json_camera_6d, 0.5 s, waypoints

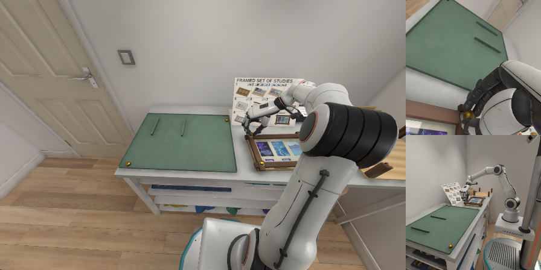R 279 -16 766, 0 72 70, -95 -21 22, 11, tips 22 49 177, 34 81 178, 9 83 178, -15 61 80, -31 59 72. Base. Camera 609, 0 -70 -71
{"arm": {"position": [0.279, -0.016, 0.766], "rotation": [-0.300, 0.666, -0.682, -0.954, -0.209, 0.215], "gripper": 0.011, "thumb": [0.022, 0.049, 0.177], "index": [0.034, 0.081, 0.178], "middle": [0.009, 0.083, 0.178], "ring": [-0.015, 0.061, 0.080], "little": [-0.031, 0.059, 0.072]}, "base": [0.000, 0.000, 0.000]}

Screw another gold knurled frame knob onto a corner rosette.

{"arm": {"position": [0.279, -0.014, 0.767], "rotation": [-0.300, 0.667, -0.682, -0.954, -0.209, 0.215], "gripper": 0.000, "thumb": [0.023, 0.068, 0.171], "index": [0.032, 0.073, 0.175], "middle": [0.008, 0.074, 0.174], "ring": [-0.015, 0.061, 0.080], "little": [-0.030, 0.059, 0.073]}, "base": [0.000, 0.000, 0.000]}
